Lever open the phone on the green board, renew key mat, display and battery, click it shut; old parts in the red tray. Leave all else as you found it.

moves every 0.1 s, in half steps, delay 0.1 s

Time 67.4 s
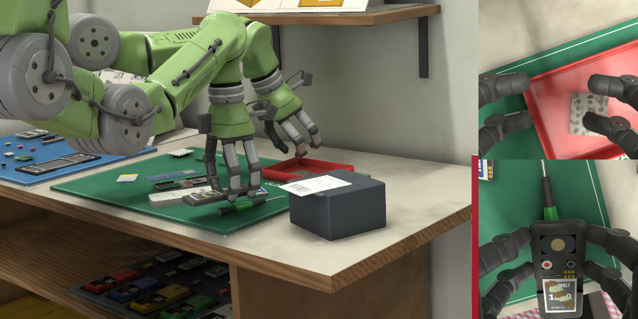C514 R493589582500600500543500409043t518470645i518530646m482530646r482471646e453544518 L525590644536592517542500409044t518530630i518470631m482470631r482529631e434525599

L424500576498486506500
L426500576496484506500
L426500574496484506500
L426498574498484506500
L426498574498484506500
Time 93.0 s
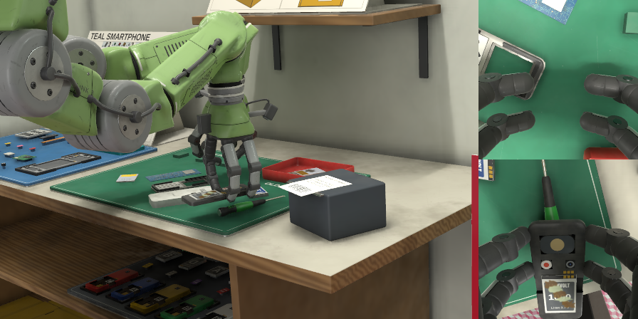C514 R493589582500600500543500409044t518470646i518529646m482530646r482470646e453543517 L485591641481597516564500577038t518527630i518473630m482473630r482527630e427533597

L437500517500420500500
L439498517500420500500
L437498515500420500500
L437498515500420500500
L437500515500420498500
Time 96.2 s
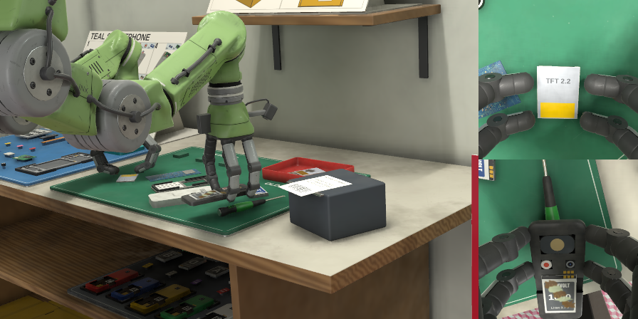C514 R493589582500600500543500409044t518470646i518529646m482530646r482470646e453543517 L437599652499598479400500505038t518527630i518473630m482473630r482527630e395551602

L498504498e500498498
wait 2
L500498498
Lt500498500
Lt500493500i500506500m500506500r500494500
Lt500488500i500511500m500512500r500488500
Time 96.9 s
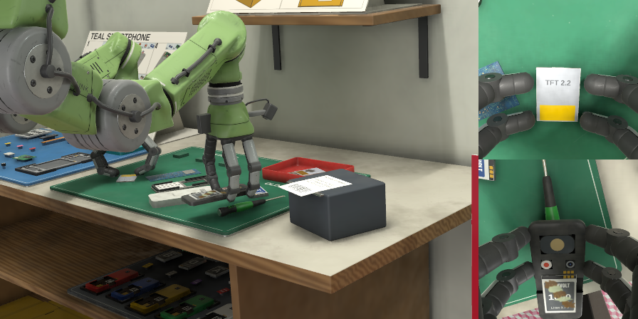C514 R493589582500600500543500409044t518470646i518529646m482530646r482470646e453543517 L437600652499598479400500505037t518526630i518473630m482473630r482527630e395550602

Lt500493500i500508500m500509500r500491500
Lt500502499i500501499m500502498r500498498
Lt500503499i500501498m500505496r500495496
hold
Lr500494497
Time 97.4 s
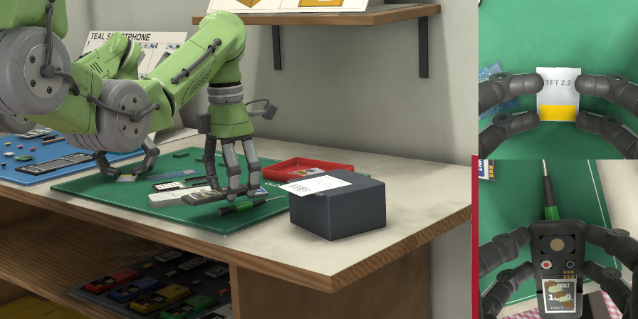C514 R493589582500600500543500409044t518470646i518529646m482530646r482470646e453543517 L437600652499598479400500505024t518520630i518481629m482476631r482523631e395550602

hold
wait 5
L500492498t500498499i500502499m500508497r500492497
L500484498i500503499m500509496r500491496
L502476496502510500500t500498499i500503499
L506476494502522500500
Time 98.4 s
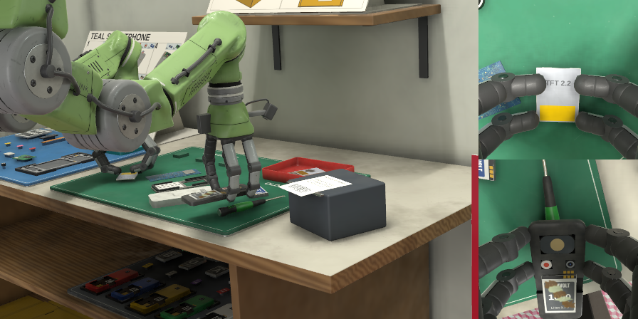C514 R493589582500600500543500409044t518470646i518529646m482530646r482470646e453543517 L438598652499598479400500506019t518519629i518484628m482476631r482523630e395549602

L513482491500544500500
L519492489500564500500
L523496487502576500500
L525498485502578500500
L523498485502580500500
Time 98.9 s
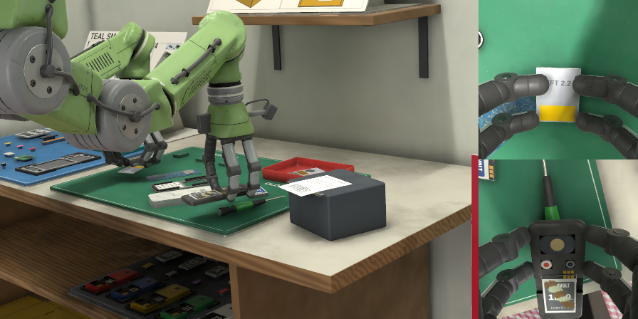C514 R493589582500600500543500409044t518470646i518529646m482530646r482470646e453543517 L442595650489598483416500554017t518518628i518485627m482476631r482523630e400543601

L523498485502580500500
L523498483502578500500
L523498485500578500500
L521498485500578500500
L521498485500578498500
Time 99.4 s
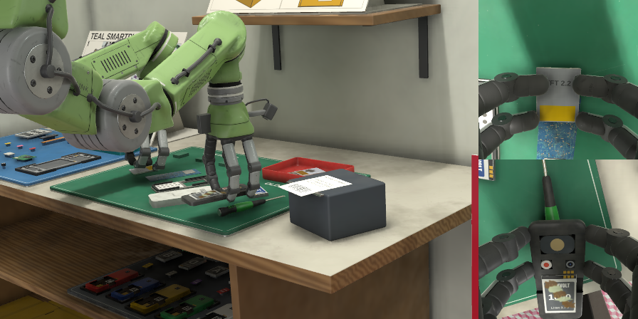C514 R493589582500600500543500409044t518470646i518529646m482530646r482470646e453543517 L448595647481598495473499596017t518518628i518485627m482476631r482523630e403541597

L521498485502578498500
L521498485502578498500
L521498485500578498500
L519498485500580498500
L521498485500580498500
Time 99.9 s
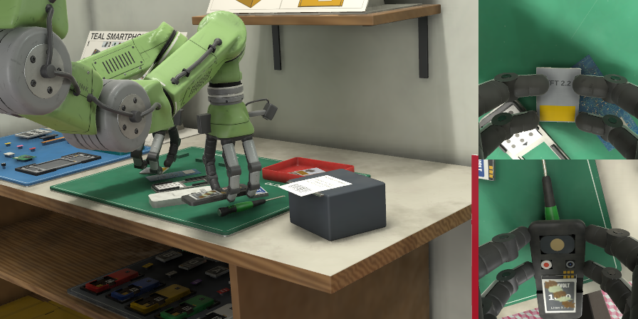C514 R493589582500600500543500409044t518470646i518529646m482530646r482470646e453543517 L453595644483598508536498593017t518518628i518485627m482476631r482523630e403541592

L521500487500578498500
L519498487500578498500
L519498485500578498500
L519498487500578498500
L521498487500578498500
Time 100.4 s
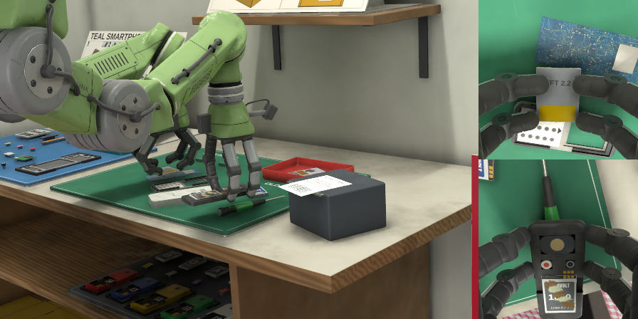C514 R493589582500600500543500409044t518470646i518529646m482530646r482470646e453543517 L460595640495598517592498539017t518518628i518485627m482476631r482523630e399543587

L521498487500580498500
L519500487498578500500
L519500487498578500500
L521498489500580498500
L519498489500580498500
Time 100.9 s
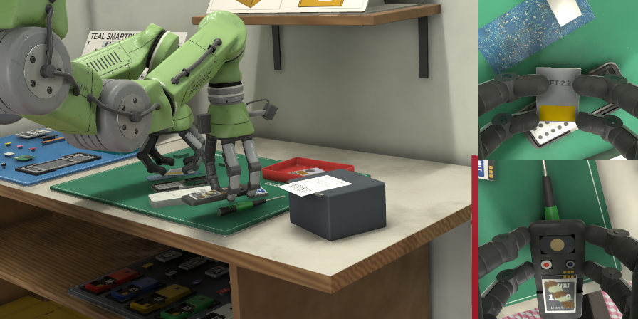C514 R493589582500600500543500409044t518470646i518529646m482530646r482470646e453543517 L465595638507599516597497476017t518518628i518485627m482476631r482523630e397542586

L519498489498578500500
L521498489498578500500
L521498489498576500500
L517502491500564500500
L512504493500550500500
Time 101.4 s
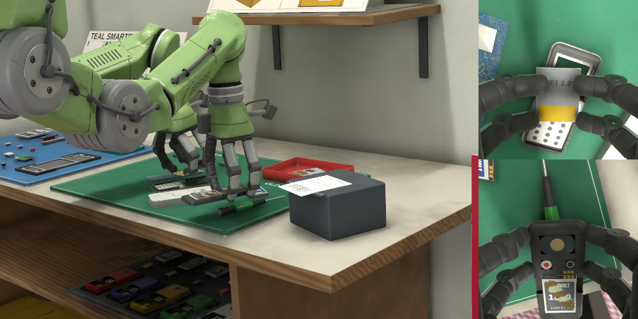C514 R493589582500600500543500409044t518470646i518529646m482530646r482470646e453543517 L471595635515599506557496418017t518518628i518485627m482476631r482523630e398540587

L506504494500530498500
Le502456502
Le500456502
hold
hold
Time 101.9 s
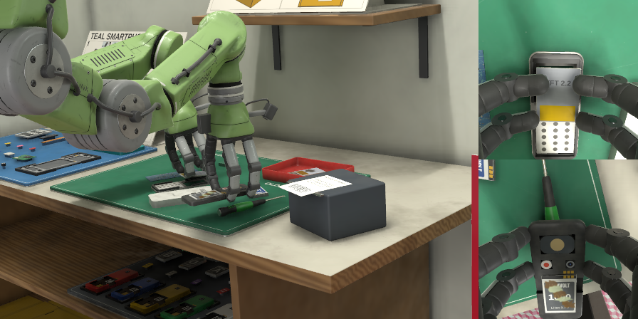C514 R493589582500600500543500409044t518470646i518529646m482530646r482470646e453543517 L473596634517599502536496407017t518518628i518485627m482476631r482523630e399540588

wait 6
Ri500482496m500480494r500521494 L498500500
L498506498498500502500
L498514498
L500512498
L500508500
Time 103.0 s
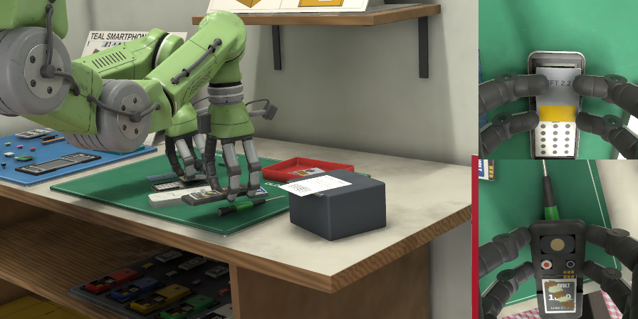C514 R493589582500600500543500409044t518470646i518530646m482530646r482470646e453543517 L473598634516599501536495407017t518518628i518485627m482476631r482523630e400540589

L500504498
L498504498
L498502500
L498500504
hold
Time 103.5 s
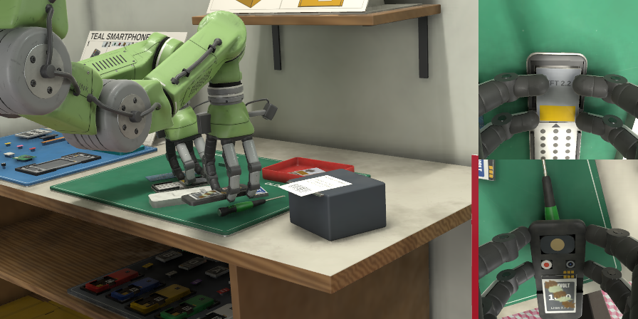C514 R493589582500600500543500409044t518470646i518530646m482530646r482470646e453543517 L473599634516599501536496407017t518518628i518485627m482476631r482523630e400541589

L500498500
L502498498
L502498500
L500500500
L500502500
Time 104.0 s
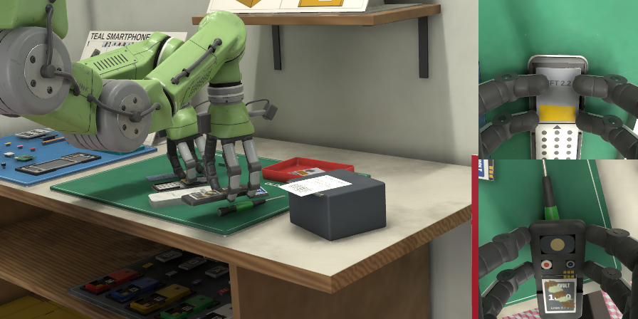C514 R493589582500600500543500409044t518470646i518530646m482530646r482470646e453543517 L474599634516599501536496407017t518518628i518485627m482476631r482523630e400540589

L500502498
L498502498
hold
hold
hold
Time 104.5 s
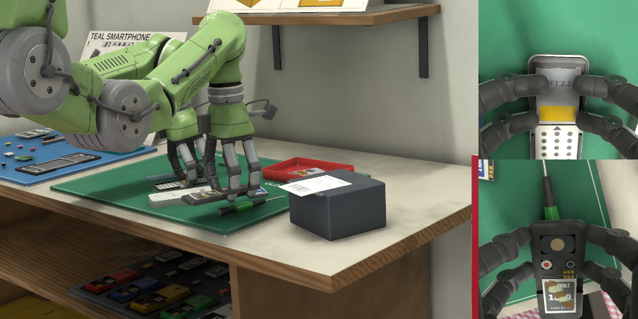C514 R493589582500600500543500409044t518470646i518530646m482530646r482470646e453543517 L474600634516599501536496407017t518518628i518485627m482476630r482523630e400541589

hold
hold
L498500500
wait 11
Lt500501500i500499500r500492496
Lt500504501i500495501m500504498r500496498
Lt500508502i500489503m500498500r500502500
Lt500509502i500488503m500495500r500505500
Li500491502m500494501
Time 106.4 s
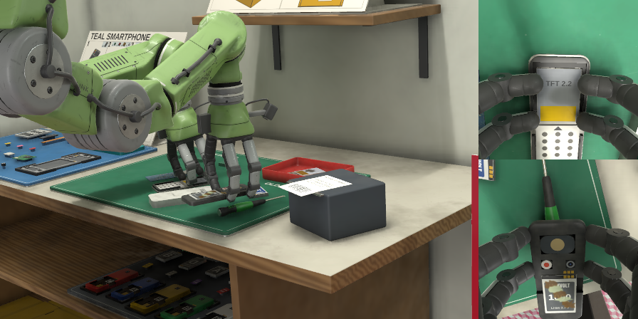C514 R493589582500600500543500409044t518470646i518530646m482530646r482470646e453543517 L474600635516599501536496407030t518524630i518478629m482476630r482524630e400541589

Lm500494501
hold
Lm500496501
hold
hold
Lm500498502
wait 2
L498496498
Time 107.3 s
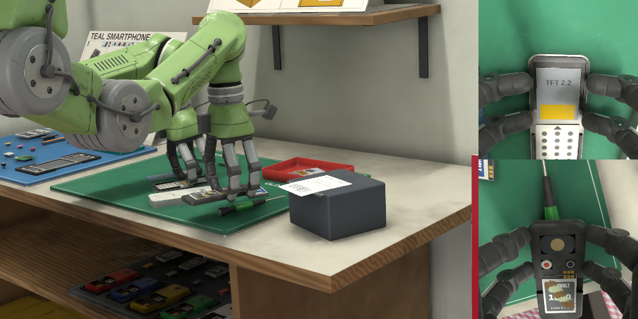C514 R493589582500600500543500409044t518470646i518530646m482530646r482470646e453543517 L474599635516599502536496407041t518528630i518472630m482471630r482529630e400540589

L498488498
L500478500m500499501
L500474500m500501499
Lm500502499
L498494498
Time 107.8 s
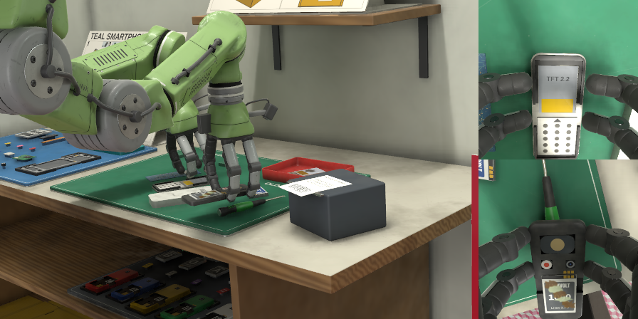C514 R493589582500600500543500409044t518470646i518530646m482530646r482470646e453543517 L474596635516599501536496407041t518528630i518472630m482470631r482529630e401539589

hold
hold
hold
L487498525502500498500t500502500i500498500m500499500r500501500
L475498553506500496500
L468498572506500496500r500501500
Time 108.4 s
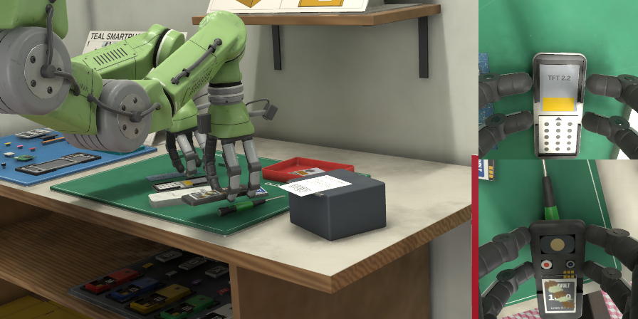C514 R493589582500600500543500409044t518470646i518530646m482530646r482470646e453543517 L473595636516599502536496407041t518529631i518472630m482471631r482529630e400539590

L466500578506500496500
L470500569506500496500
L477500551
L487498525504500498500
hold
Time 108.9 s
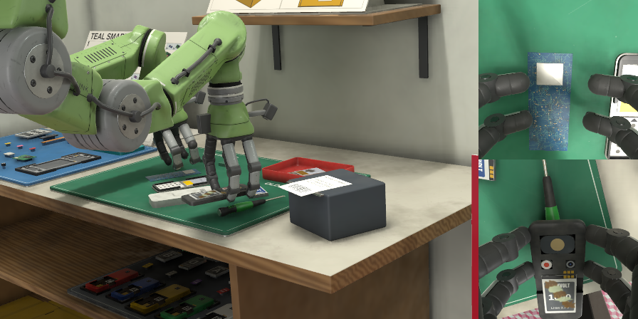C514 R493589582500600500543500409044t518470646i518530646m482530646r482470646e453543517 L466596654519598506536499407044t518530630i518470630m482470631r482530630e399539596

L498498498
hold
hold
hold
L500510498
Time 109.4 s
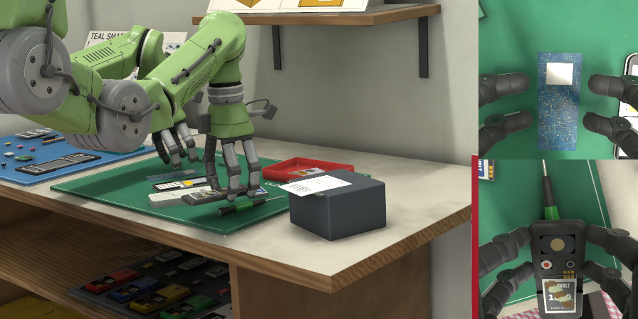C514 R493589582500600500543500409044t518470646i518530646m482530646r482470646e453543517 L465595655520598508536500407044t518530630i518470630m482470631r482530630e398539596

L500520498500502500500
L500520498
L500512498
L500508498
L498506498
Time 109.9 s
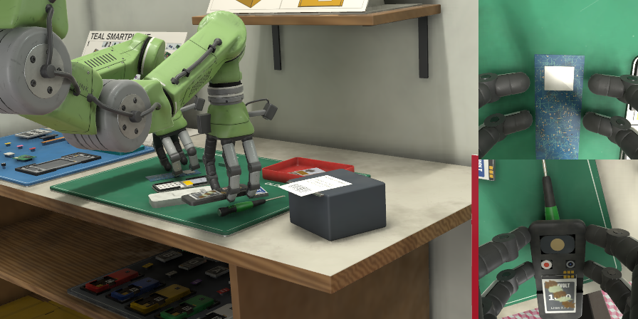C514 R493589582500600500543500409044t518470646i518530646m482530646r482470646e453543517 L465600655520598507535500406044t518530630i518470630m482470631r482530630e399540596

L498504498
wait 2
Lt500493500i500505500m500506500r500495500
Lt500487500i500511500m500511500r500489500
Li500512500m500512500r500489500
Lt500501499i500501499m500502499r500498499
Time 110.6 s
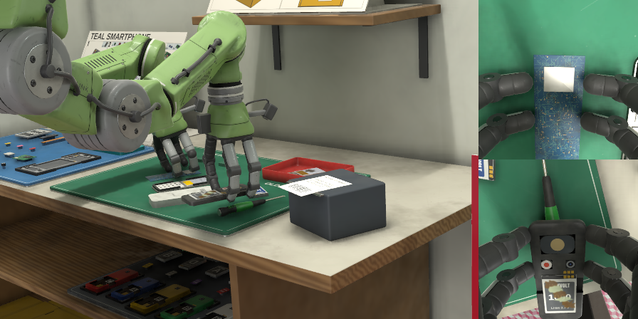C514 R493589582500600500543500409044t518470646i518530646m482530646r482470646e453543517 L465600655520598507535500406034t518524631i518474630m482474630r482526630e399541596

Lt500503499i500500498m500505497r500495497
Lt500503499i500499498m500506496r500494496
hold
Lm500506498
Lr500494498
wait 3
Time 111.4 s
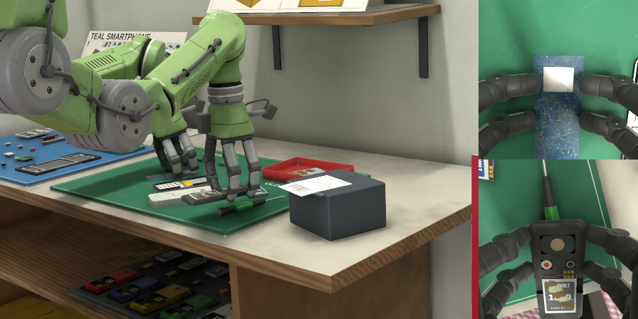C514 R493589582500600500543500409044t518470646i518530646m482530646r482470646e453543517 L465600655520598507535500406028t518522629i518479628m482474630r482526630e399541596

hold
L498494498
L498486498t500498499i500503499m500508497r500492497
L500476496m500509497r500491497
L505472488i500503499
L512480465504500500500
L519488441506500498500
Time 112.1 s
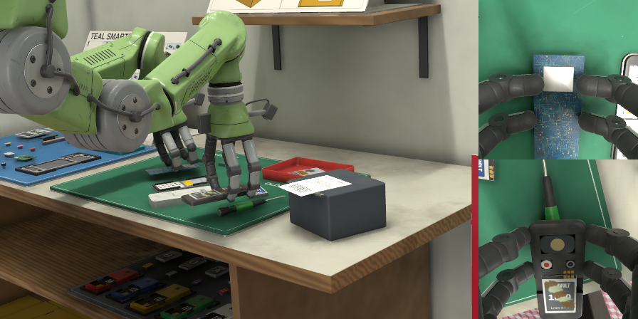C514 R493589582500600500543500409044t518470646i518530646m482530646r482470646e453543517 L466596654520598508535500406023t518521628i518482627m482474630r482526630e398540595

L522494423506500498500m500509496
L524496421506498498500
L522502433
L514504455502500498500r500491496
L507502476
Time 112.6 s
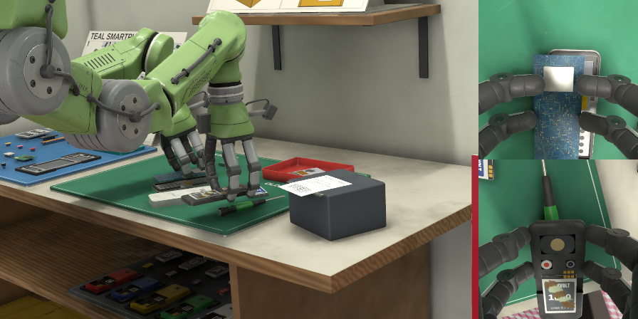C514 R493589582500600500543500409044t518470646i518530646m482530646r482470646e453543517 L472595635521597513536505407023t518520628i518482627m482474630r482526630e395543585

L500502492500500500500
Ri500481495m500480495r500521493
hold
L498498498
hold
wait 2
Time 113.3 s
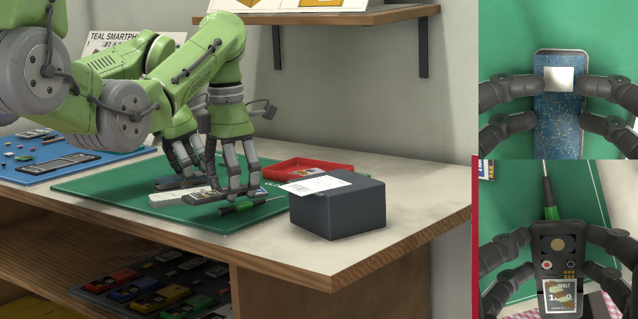C514 R493589582500600500543500409044t518470646i518530646m482530646r482471646e453543517 L473596634521597513536505407023t518520628i518482627m482474630r482526630e395543584

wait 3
L500504498502500498500
L500510498502500496500
L500512498
L498508498
hold
L498500496
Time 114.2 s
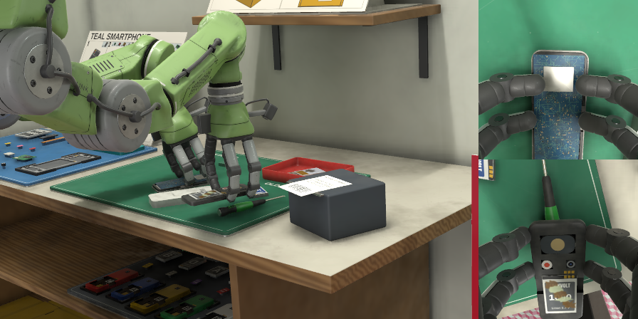C514 R493589582500600500543500409044t518470646i518530646m482530646r482471646e453543517 L473598634522596514536505407023t518520628i518482627m482474630r482526630e394544584

hold
L496498496
hold
L496500498
L496500498498500500500
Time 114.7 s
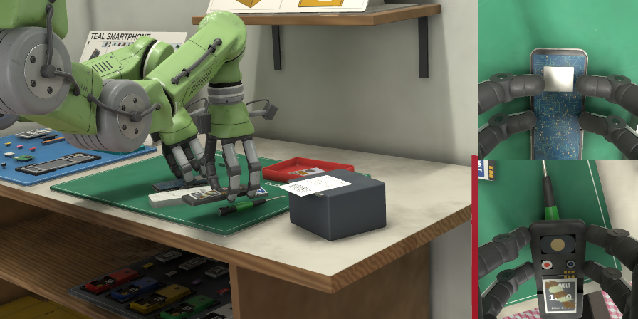C514 R493589582500600500543500409044t518470646i518530646m482530646r482471646e453543517 L473598634522596514536505407023t518520628i518482627m482474630r482526630e394544583

L496502500496500502500
L498502500494500502500
L500502500494500502500
L500500498494500502500
L498500498
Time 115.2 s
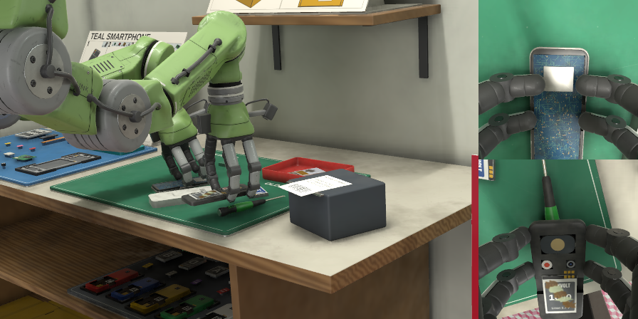C514 R493589582500600500543500409044t518470646i518530646m482530646r482471646e453543517 L472599634521597510536502407023t518520628i518482627m482474630r482526630e395544585

L498500500498500500500
L498500500
hold
L498500498
hold
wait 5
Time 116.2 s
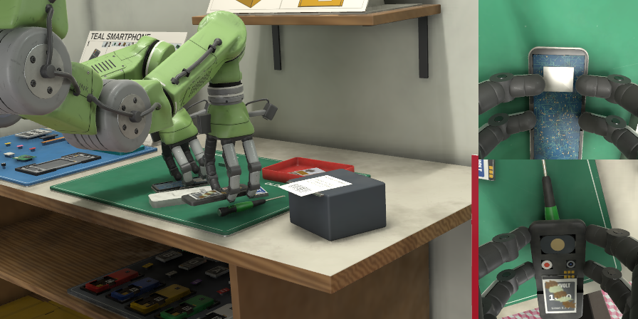C514 R493589582500600500543500409044t518470646i518530646m482530646r482471646e453543517 L472599633521597508536500407023t518521628i518482627m482474630r482526630e395544585

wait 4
Lt500501500i500499500m500508497r500493497
Lt500505501i500494502m500503499r500498499
Lt500508502i500490503m500498500r500503500
Lt500508502i500490503m500497500r500504500
Lm500496501r500504501
hold
L498498500
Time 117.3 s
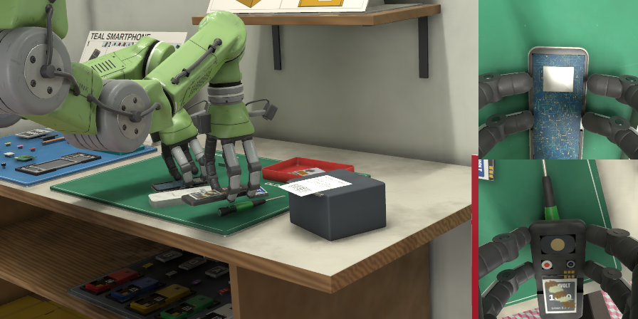C514 R493589582500600500543500409044t518470646i518530646m482530646r482471646e453543517 L472599633521597508536500407043t518530631i518471631m482471631r482529630e395544585

Lm500499500
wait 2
L498496498
L498492498
L500484500
L500476500
L498480498
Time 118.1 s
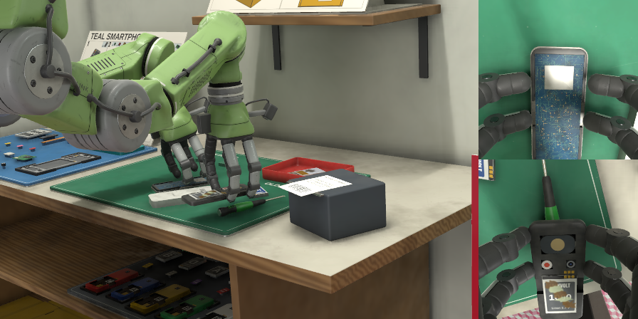C514 R493589582500600500543500409044t518470646i518530646m482530646r482471646e453543517 L472596634521597508536500407043t518530631i518471631m482470631r482530631e395543585

L498490498
hold
hold
L498494498t500498500i500501500m500501500r500499500
R498500504 L496488500
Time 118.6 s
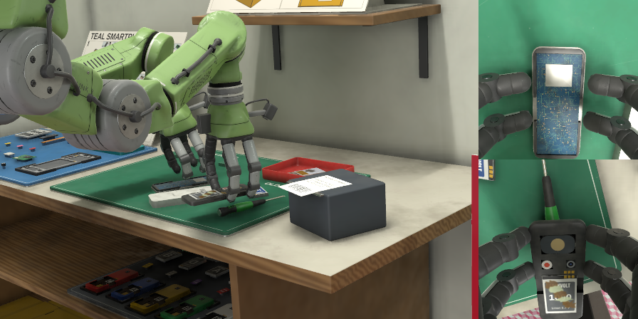C514 R493589582500600500543500409044t518470646i518530646m482530646r482471646e453543517 L472595634521597508536500407043t518530631i518471631m482470631r482530631e395542585

R489500527 L486486501498498502500t500496499i500505498m500505498r500495498
R479498555500502500500 L472488505498494506500t500498500i500502500m500502500r500498500
R472498583500504500500 L449492509495488510500i500502500m500502500r500498500
R467498598502506500500 L429498514495482512500t500498499i500505499m500505499r500495499
R462498606502506498500 L413502519493478514500t500501500i500501500m500501500r500499500
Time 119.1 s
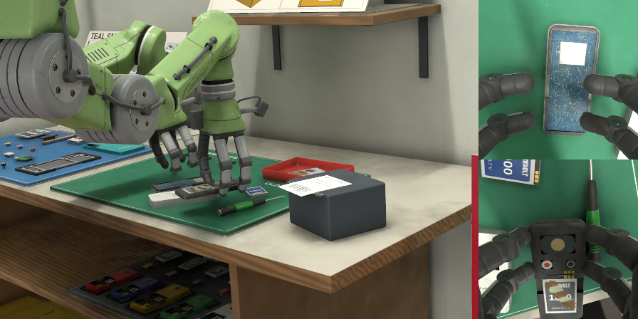C514 R488590595500600499541500409044t518470646i518530646m482530646r482471646e455542525 L464593635516598507542500409037t518526630i518474630m482473630r482527630e393541585

R460498606502506498500 L405502519491478516500t500498499i500504499m500504499r500496499
R462498604 L407502517491478516500t500500501i500498501m500499501r500501501
R465498598504504500500 L417502516491480516500
R474506577504504500500 L435502513493484512500
R481512549502504500500 L454500508495488510500
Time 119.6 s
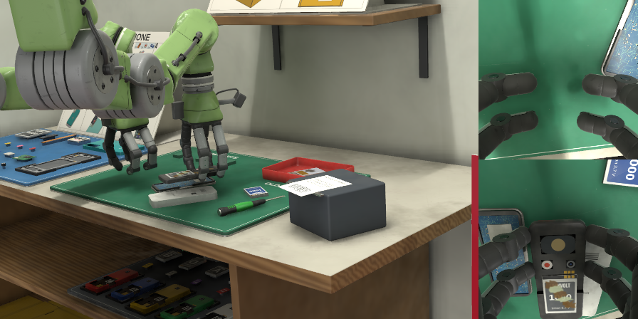C514 R479590622500600500537500407044t518470646i518530646m482530646r482471646e457538547 L441593640503600502558499419035t518526631i518475630m482475630r482525631e386540583

R491510522 L474500501
hold
hold
hold
R500498498502500500500 L500498498
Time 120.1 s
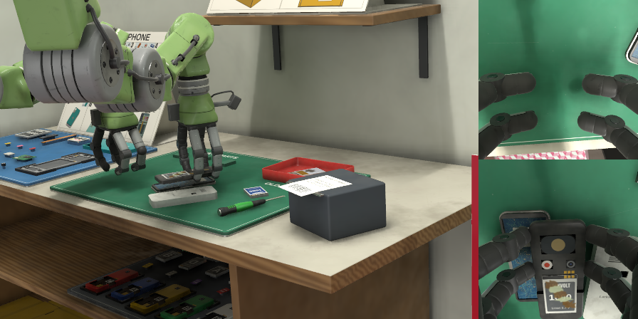C514 R477592627500600500535500406044t518470646i518530646m482530646r482471646e457536552 L436594640500600500561500421035t518526631i518475630m482475630r482525631e385539583

hold
L500498500
hold
hold
L500498496
hold
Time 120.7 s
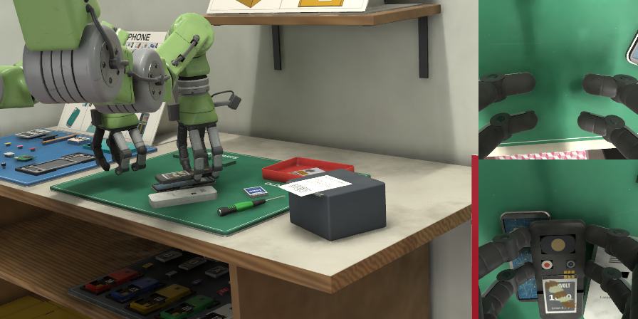C514 R477592627500600501535501406044t518470646i518530646m482530646r482471646e457537552 L436594641500600500561500421035t518526631i518475630m482475630r482525631e385539583

hold
R493502514t500512497i500480494m500479494r500520494 L500498498
R488504529
R486504537498500500500
R486506533
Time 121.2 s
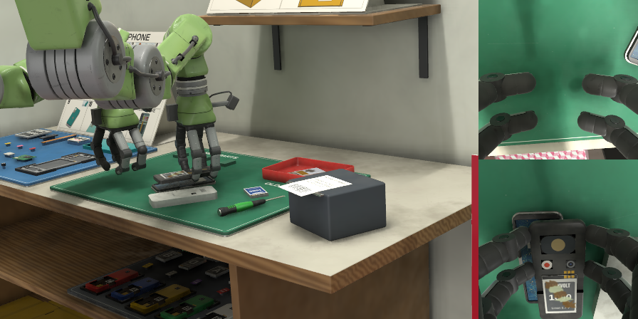C514 R476593631500600500535500406044t518470646i518530646m482530646r482471646e457535555 L437593640500600500561500421035t518526631i518475630m482475630r482525631e385539583

R491510520
R496514504
R498512496
R500508496
R500504498
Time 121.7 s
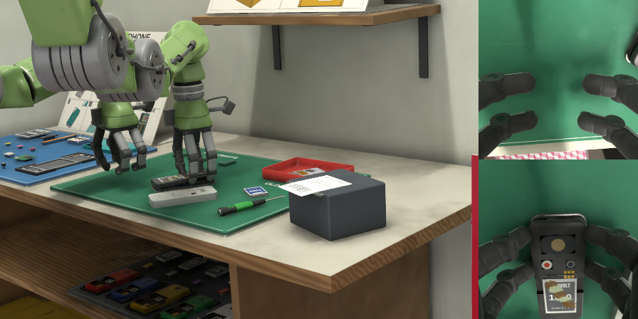C514 R474596635500600499535499406044t518470646i518530646m482530646r482471646e456534560 L437593641500600500561500421035t518526631i518475630m482475630r482525631e385539583

R500502498
hold
R500500498
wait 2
Rt500506499i500490498m500489498r500510498
Rt500501500i500499500m500500501r500501500
Rt500499500i500501500m500501500r500499500
Rt500498500i500501500m500501500r500499500
Rt500498500i500501500m500501500r500498500
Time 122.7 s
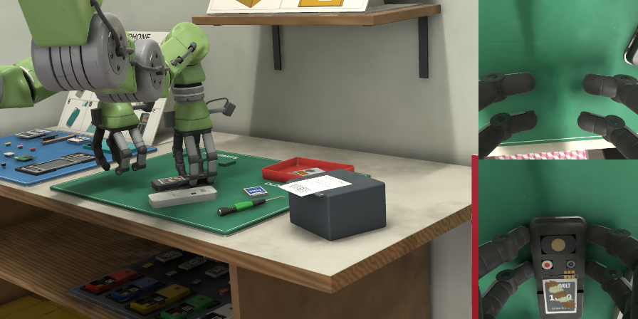C514 R474596635500600500535500406047t518469646i518532646m482532647r482469646e456534560 L437594641500600500561500421035t518526631i518475630m482475630r482525631e385539583

Rt500498500i500502500m500502500r500498500
Rt500498500r500498500
Rt500499500i500502500r500498500
Rt500499500m500501500r500498500
hold
R492490494i500501500
R479476489
R467474484
